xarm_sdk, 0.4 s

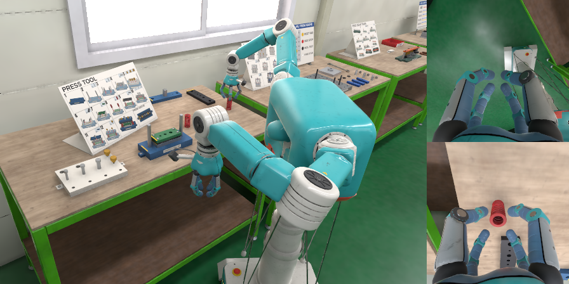R 207 -653 77, -1 0 -100, 99 -11 -1, 45, tips 0 -29 123, 30 0 123, 0 29 123, -30 0 123. L 401 290 215, 1 0 -100, 65 -76 1, 19, tips 0 16 123, 16 0 123, 0 -16 123, -16 0 123. Base. Camera 471 981 801, -10 -84 -53, -99 7 7
right.set_servo_cartesian([207.3, -652.6, 76.9, -179.5, -0.2, 83.6])
right.set_gripper_position(305)
right.move_thumb(0.0, -29.3, 123.3)
right.move_index(29.5, 0.0, 123.1)
right.move_middle(0.0, 29.3, 123.0)
right.move_ring(-29.6, 0.0, 123.1)
left.set_servo_cartesian([401.4, 290.5, 215.2, 179.6, -0.3, 40.8])
left.set_gripper_position(125)
left.move_thumb(0.0, 15.9, 123.1)
left.move_index(16.1, 0.0, 123.2)
left.move_middle(0.0, -16.1, 123.3)
left.move_ring(-15.7, 0.0, 122.9)
base.move(0.0, 0.0, 0.0)

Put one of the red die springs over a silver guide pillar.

right.set_servo_cartesian([207.7, -653.2, 59.0, -179.6, -0.1, 83.6])
right.set_gripper_position(307)
right.move_thumb(0.0, -29.4, 123.3)
right.move_index(29.5, 0.0, 122.8)
right.move_middle(0.0, 29.4, 122.8)
right.move_ring(-29.5, 0.0, 122.7)
left.set_servo_cartesian([401.1, 290.8, 215.2, 179.6, -0.3, 40.8])
left.set_gripper_position(123)
left.move_thumb(0.0, 15.0, 123.1)
left.move_index(16.1, 0.0, 123.1)
left.move_ring(-15.8, 0.0, 122.9)
base.move(-0.3, 0.0, 0.0)
